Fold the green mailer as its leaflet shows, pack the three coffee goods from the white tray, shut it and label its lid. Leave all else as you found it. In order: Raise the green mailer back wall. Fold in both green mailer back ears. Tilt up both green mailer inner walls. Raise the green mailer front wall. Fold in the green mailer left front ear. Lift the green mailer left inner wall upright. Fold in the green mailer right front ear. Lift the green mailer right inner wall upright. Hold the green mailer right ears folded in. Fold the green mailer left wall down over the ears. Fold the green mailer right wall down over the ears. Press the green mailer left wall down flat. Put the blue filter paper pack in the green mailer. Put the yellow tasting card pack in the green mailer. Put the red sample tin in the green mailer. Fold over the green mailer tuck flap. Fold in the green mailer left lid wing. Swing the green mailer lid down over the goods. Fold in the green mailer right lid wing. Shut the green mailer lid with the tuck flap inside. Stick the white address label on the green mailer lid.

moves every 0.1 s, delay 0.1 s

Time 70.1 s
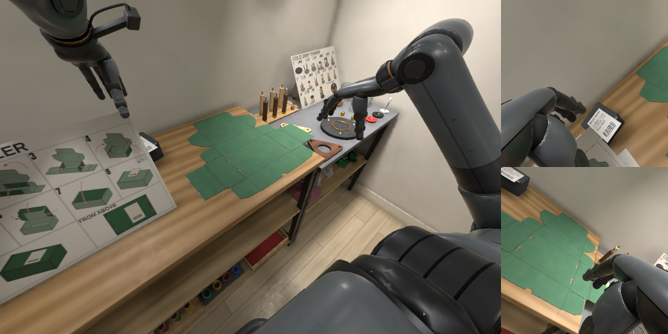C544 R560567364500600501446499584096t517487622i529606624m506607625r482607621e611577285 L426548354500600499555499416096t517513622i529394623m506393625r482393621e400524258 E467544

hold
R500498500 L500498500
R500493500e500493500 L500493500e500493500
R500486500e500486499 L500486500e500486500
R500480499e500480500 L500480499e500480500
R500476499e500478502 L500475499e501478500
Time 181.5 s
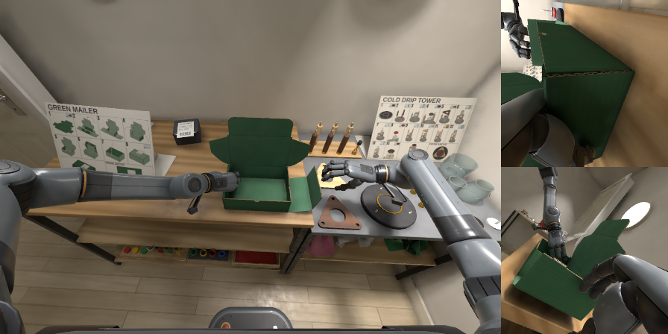C548 R574641356444581517423441523047t517518623i527580624m506583624r484584621e608598261 L478651365496567574400494500005t515463623i524442624m506442624r486442622e397563294 E500549

R495515500501500503500t500493500i500503500m500500501
R492513501501500503500m500502500
R480501502501501505500m500501500
R466490503503500507500
R457485506510496504500e492508499
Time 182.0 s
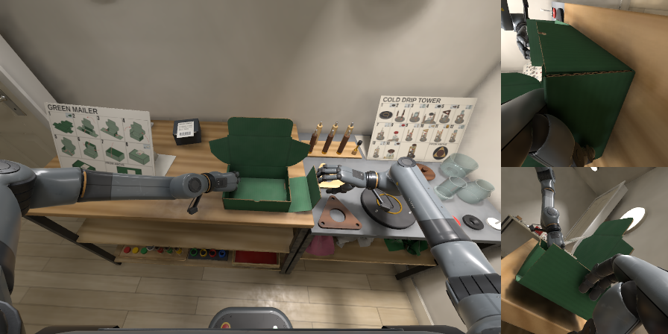C548 R565643357437575520428434521055t517511623i527582624m506583625r484584621e604603261 L478651365496567574400494500005t515463623i524442624m506442624r486442622e397563294 E500549

R452486509517493500500
R453490511522491497500
R457494511523491496500
R464496510523492492500
R471496508521495487500i500501501
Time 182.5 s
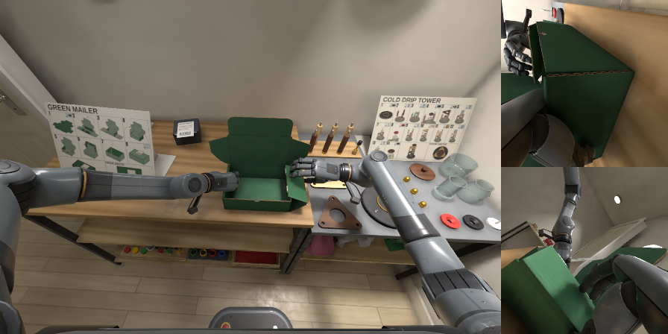C548 R543638362436568535425435488056t517510623i527583624m506583625r484584621e598606264 L478651365496567574400494500005t515463623i524442624m506442624r486442622e397563294 E500549

R474497503512502481500
R476499499503508479500
R483506498499508486500t499502501i500499500e511493494
R491514499499505493500
R496513499501505491500
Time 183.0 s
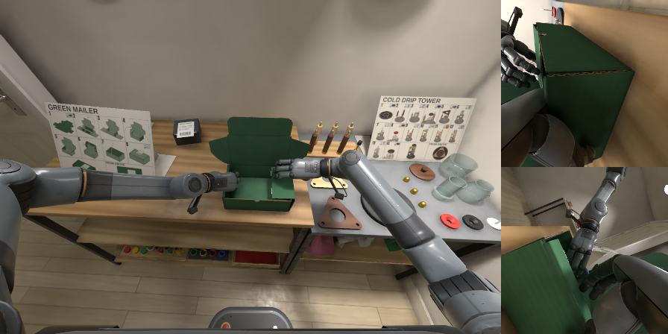C548 R532640363460578548408463485057t516510624i527584625m506583625r484584621e600605262 L478651365496567574400494499005t515464623i524442624m506442624r486442622e397563294 E500549

R496508498503507487500t501505500m500499500r500495500 Li500505499
R496504497504508484500t501507500i500498500m500498500
R496503497505508485500
R498505498508507489500t500505499i500497499m500497499r500497500 Lt502485495m500504498
R500508499510505493500t500505499i500496499 Lt502486495i500504498
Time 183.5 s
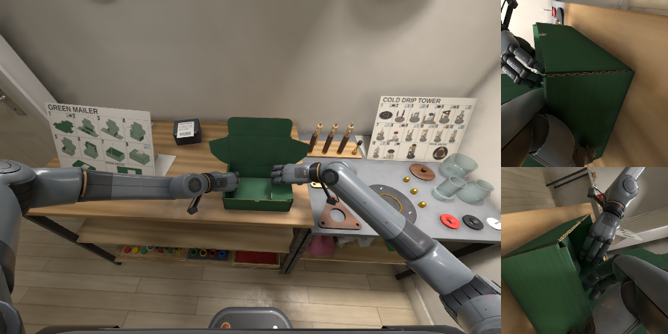C548 R531642362485580558401485494051t517514624i527583625m506581625r485579621e603604260 L478651365496568574400494499005t515464623i524442624m506442624r486442622e397563294 E500549

R501508500510503495500t500505499i500495500m500497500r500497500 Lt501487496i500504499
R502507501509503496500t501506499i500495500m500496500r500497500 Li500503499
R503506501508504496500t501507499i500495500m500496500r500497500 Lt502485495i500504499
R503505502507504496500t501508500i500494500m500496500r500497500
R503503502505503497500t500507499i500492499m500496500r500497500 Lt502486496
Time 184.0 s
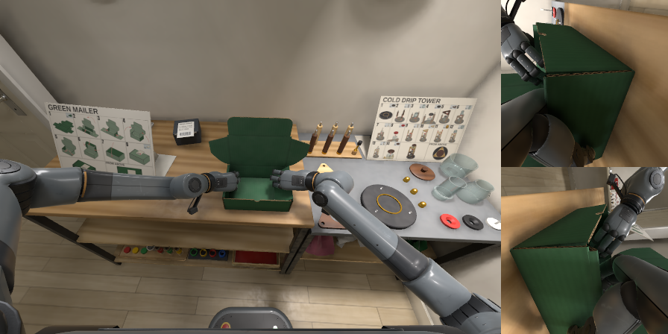C548 R533645363496569572400495500038t517522623i526578625m506576624r485574621e601608252 L478651365496568574400494499005t514464623i524442624m506442624r486442622e397563294 E500549

R503502502503502498500t500507499i499491499m500496500r500497500 Lt502487496i500503499m500503499
R503502502501502498500t500508499i499490499m500495500r500496500
R503502502t500508499i499491499r500496500 Lt501488496
R503502501500502498500t500508498i499491498m500496499r500496500 Lt501489496i500502499r500502499
R504502500500502498500t500509498i499491498m500495499r500496500 Lt501490497
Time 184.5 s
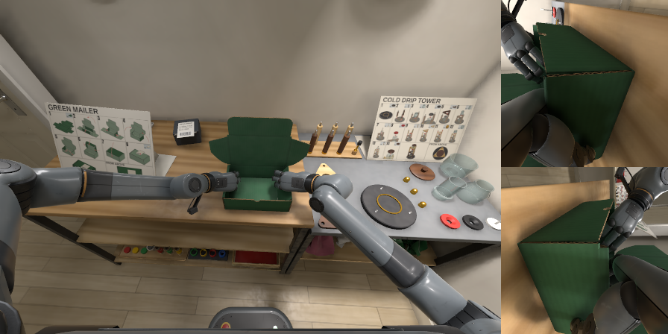C548 R534645363501567574400498503024t517530622i526571624m506569624r485569621e599610250 L478651365496568574400494499005t514464623i524442624m506442624r486442622e397563294 E500549

R504502500500502498500t500508498i499489498m500495499 Li500502500
R504502500500502498500t501508499i499488498r500498500 Lt502488496i500503500
R505502500500502497500t501509498i499486497m500496499r500498500 Lt502486495i500504499
R505502501500503497500t501510497i499485496m500495499r500498500 Lt502488496
R504502501t501511497i499483496m500493499r500497500 Lt501490497i500503499r500502499
